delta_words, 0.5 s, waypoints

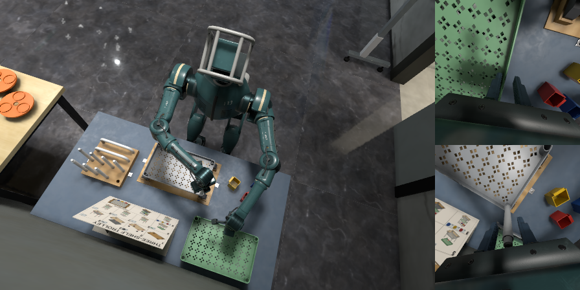R 38 1098 259, 1 100 0, 89 0 46, 42. L 179 1196 89, -1 100 1, 31 0 95, 26. Base. Camera 1949, 9 91 41, 99 -10 0

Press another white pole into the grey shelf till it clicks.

R left 5 up 65 away 2 L right 0
